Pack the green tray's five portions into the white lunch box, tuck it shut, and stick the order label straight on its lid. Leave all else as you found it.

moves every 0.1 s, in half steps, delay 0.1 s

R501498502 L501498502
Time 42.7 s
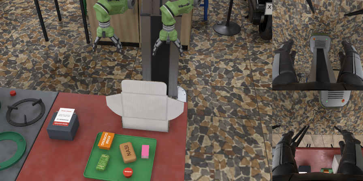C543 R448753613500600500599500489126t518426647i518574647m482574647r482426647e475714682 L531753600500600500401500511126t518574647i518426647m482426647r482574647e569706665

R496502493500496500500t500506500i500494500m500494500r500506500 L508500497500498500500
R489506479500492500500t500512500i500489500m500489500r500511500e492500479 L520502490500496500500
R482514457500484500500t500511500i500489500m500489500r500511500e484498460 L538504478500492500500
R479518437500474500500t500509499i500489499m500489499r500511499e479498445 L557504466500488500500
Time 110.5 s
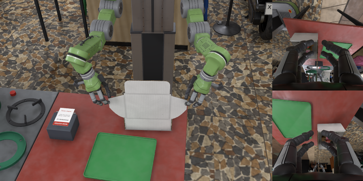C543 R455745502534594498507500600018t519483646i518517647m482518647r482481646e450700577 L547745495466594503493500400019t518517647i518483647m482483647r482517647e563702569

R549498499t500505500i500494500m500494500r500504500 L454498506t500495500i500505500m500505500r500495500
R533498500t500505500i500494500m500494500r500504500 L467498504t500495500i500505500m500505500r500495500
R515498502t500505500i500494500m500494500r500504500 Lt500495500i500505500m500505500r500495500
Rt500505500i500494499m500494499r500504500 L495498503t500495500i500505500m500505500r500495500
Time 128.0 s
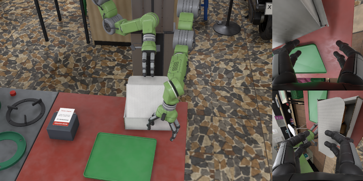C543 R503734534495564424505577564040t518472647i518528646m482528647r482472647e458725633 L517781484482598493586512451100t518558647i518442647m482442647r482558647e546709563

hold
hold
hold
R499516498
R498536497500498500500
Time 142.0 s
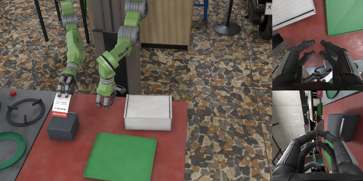C543 R401754520486524404504597524000t518493648i518506646m482506646r482493647e392730655 L453758508486599503461498408013t518514647i518486646m482486647r482514646e481711578

hold
B499502500
B498508500
B496516500
B494525500
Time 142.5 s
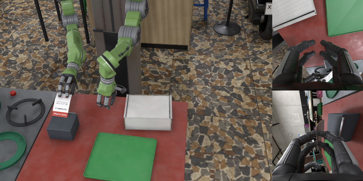C543 R402754520486524404505597524000t518493648i518506646m482506646r482493647e394730655 L454757508487599503461498408013t518514647i518486646m482486647r482514646e482711579

R511496502501500502500 B492533500
B490541501
R507498500 B488547501
B487553500
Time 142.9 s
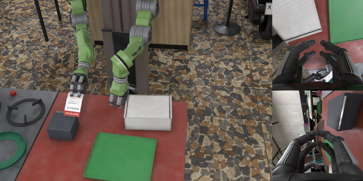C543 R419754521486524404504597524000t518493648i518506646m482506646r482493647e407730655 L470758508486599503461498408013t518514647i518486646m482486647r482514646e496711579

B486558500
L501498502 B486560500
B485562501
B484564501
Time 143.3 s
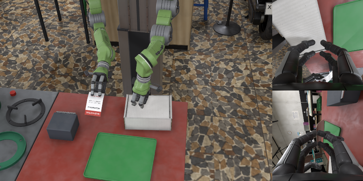C543 R444754521486524404504597524000t518493648i518506646m482506646r482493647e432730655 L496757508486599503461498408013t518514647i518486646m482486647r482514646e520711579

B484563500
R502498503 B485562500
B486559500
B487555501
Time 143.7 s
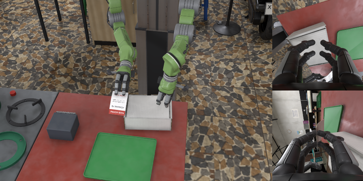C543 R473754521486524404504597524000t518493648i518506646m482506646r482493647e460730656 L524757508486599503461497408013t518514647i518486646m482486647r482514646e548711579

B488550501
B489545500
B491537500
B492529500
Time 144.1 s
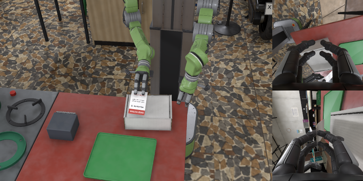C543 R494754521486524404504597524000t518493648i518506646m482506646r482493647e482730656 L546758508486599503461498408013t518514647i518486646m482486647r482514646e571711579

B494521500
B497513500
hold
hold
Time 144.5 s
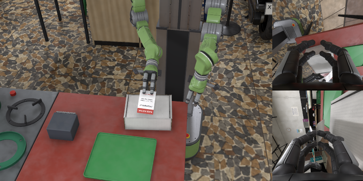C543 R503754521486524404504597524000t518493648i518506646m482506646r482493647e492730656 L554757509486599503461497408013t518514647i518486646m482486647r482514646e581711580

hold
hold
hold
hold
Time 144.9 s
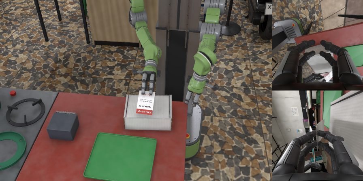C543 R501754521486524404504597524000t518493648i518506646m482506646r482493647e492730656 L553758508487599503461498408013t518514647i518486646m482486647r482514646e581711580

hold
hold
hold
L492498503500506500500
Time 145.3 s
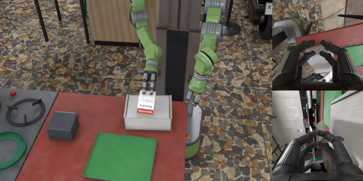C543 R502754521486524404504597524000t518493648i518506646m482506646r482493647e492730656 L553757509486599503461498408013t518514647i518486646m482486647r482514646e581711580

R500498504 L488498503497514499500
R502498506500498500500 L481498503496524500500
R502498506 L474500504494532502500
R500498507500498500500 L470498505494536502500
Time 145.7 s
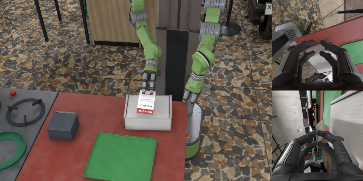C543 R502754522487525404504597524000t518493648i518506646m482506646r482493647e492730656 L550757509486599503450496414013t518514647i518486646m482486647r482514646e580711580

L468500506494538502500
R500498507502498499500 L467498504494538502500
R500498507502496499500 L467500504494538502500
R501498509 L467498504493538500500
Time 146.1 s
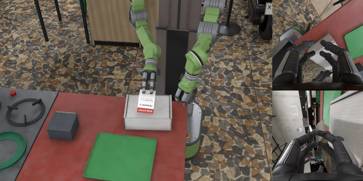C543 R502754523488525404504597525000t518493648i518506646m482506646r482493647e492729657 L543757509486599502428492431013t518514647i518486646m482486647r482514646e577710579

R501498509501498502500 L467498504493538500500
R501498509501496502500 L467496504494538502500
R501498509 L468498506494538502500
R503498508502498499500 L468500506494538502500
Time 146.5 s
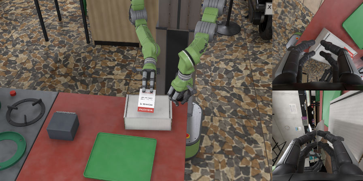C543 R502754524491526404502597526000t518493648i518506646m482506646r482493647e492728659 L536757510487599502411489455013t518514647i518486646m482486647r482514646e574709579

R502498506502498499500 L467498504494538502500
R502498506 L469498503494538502500
R502498506500498500500 L469498503494538502500
L470500505494536502500
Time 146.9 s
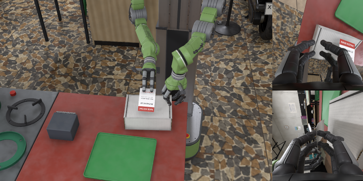C543 R502754525492527404503596527000t518493648i518506646m482506646r482493647e492728660 L529758510487599501402487482013t518514647i518486646m482486647r482514646e571707578

R500498504500498500500 L472498504494534502500
L479498504496526500500
R500498504500498500500 L488498503497516499500
L495498503498508501500
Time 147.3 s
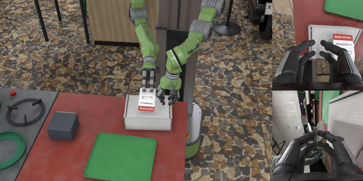C543 R502754525493527404502596527000t518493648i518506646m482506646r482493647e492727661 L523758511487599501401487505013t518514647i518486646m482486647r482514646e568706577

hold
L501498502
hold
R502502503503500501500
R503510505506500501500 L496500500
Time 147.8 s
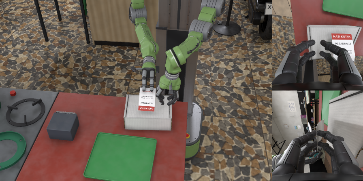C543 R502754526494527404502596527000t518493648i518506646m482506646r482493647e492727661 L523757511486599501401486507013t518514647i518486646m482486647r482514646e568706577

R506520506510498501500 L489504502499500498500
R506528506513498499500 L483506504500500496500
R505532508518498498500 L479510504500500496500
R503532512523498499500 L472512501500500496500
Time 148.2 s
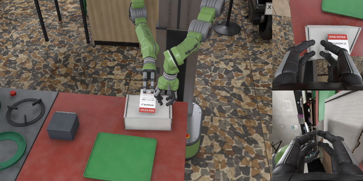C543 R503758526494534406502594534000t518493648i518506646m482506646r482493647e492726660 L521758511488599501401488507013t518514647i518486646m482486647r482514646e566706577

R501530513528500499500 L467516504498500494500
R503526512532500498500 L467516504498500494500
R502522511535500499500 L470520505498500494500
R502516506532500498500 L474518504500500496500
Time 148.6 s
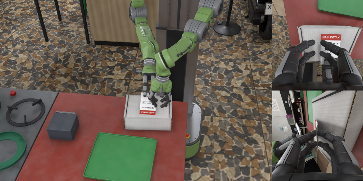C543 R503765529495551414503586551000t518493648i518506646m482506646r482493647e493725658 L514762511492600501401492507013t518514647i518486646m482486647r482514646e562704575

R504512502529500498500 L480514506500500496500
R503508501525498498500 L487510506
R503502501516498499500 L492508505499500498500
R503500501509500499500 L498504504
